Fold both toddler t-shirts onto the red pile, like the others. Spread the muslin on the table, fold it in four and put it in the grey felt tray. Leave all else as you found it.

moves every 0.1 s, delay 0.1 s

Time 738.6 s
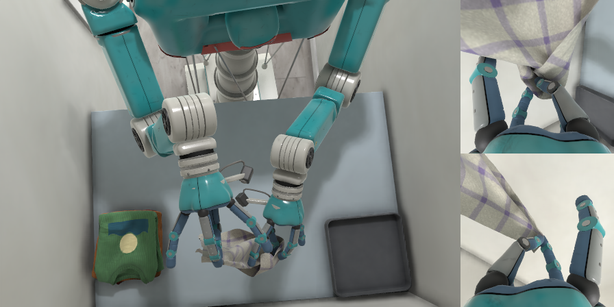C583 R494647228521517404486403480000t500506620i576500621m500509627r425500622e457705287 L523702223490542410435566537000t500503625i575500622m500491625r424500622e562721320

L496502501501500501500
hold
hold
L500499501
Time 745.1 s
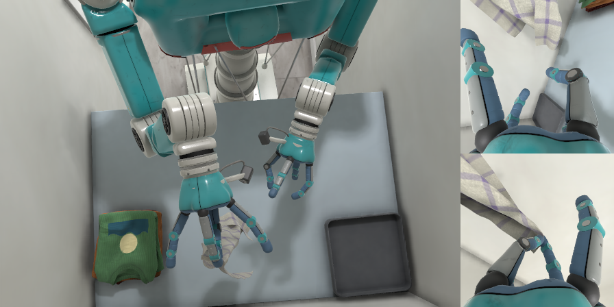C583 R494647228521517404486403480000t500506620i576500621m500509627r425500622e457705287 L529710255472536411412528538042t500528623i595500610m500472623r404500609e570740349

hold
hold
hold
hold
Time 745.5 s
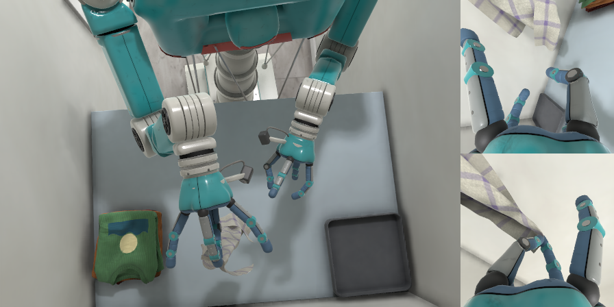C583 R494647228521517404486403480000t500506620i576500621m500509627r425500622e457705287 L529710255472536411412528538042t500528623i595500610m500472623r404500609e570740349

hold
hold
hold
hold
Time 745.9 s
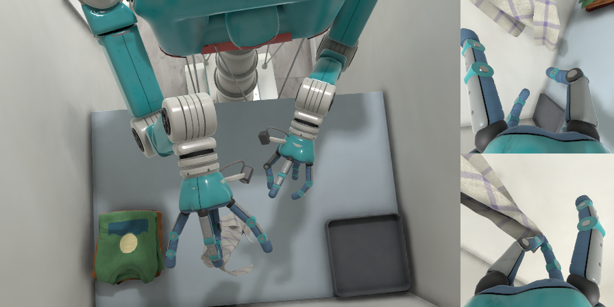C583 R494647228521517404486403480000t500506620i576500621m500509627r425500622e457705287 L529710255472536411412528538042t500528623i595500610m500472623r404500609e570740349

hold
hold
hold
hold
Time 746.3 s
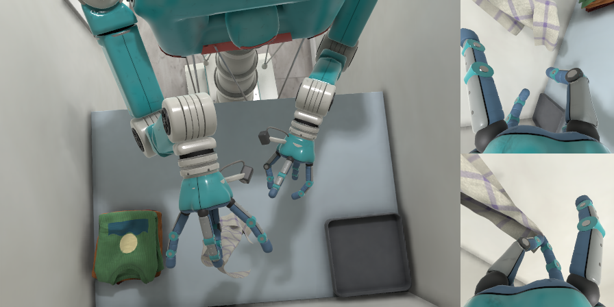C583 R494647228521517404486403480000t500506620i576500621m500509627r425500622e457705287 L529710255472536411412528538042t500528623i595500610m500472623r404500609e570740349

hold
hold
hold
R500499502500499500500
R500499502500497500500 L500498502500500501500
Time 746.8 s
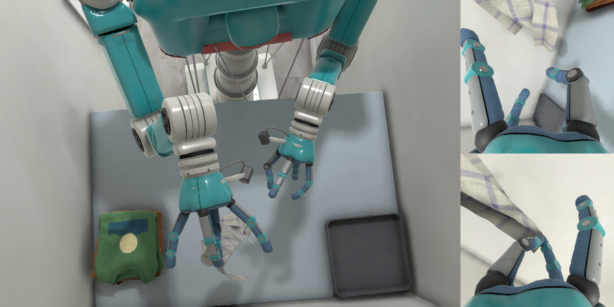C583 R494647229522517404487403480000t500506620i576500621m500509627r425500622e457705287 L529710255472536411412528538042t500528623i595500610m500472623r404500609e570740349

R499499502500496500500 L500498502500500502500
R498498503500495500500 L500498503500501502500
R498498504500493500500 L501497503500501502500
R498499504500492500500 L501497503500501502500
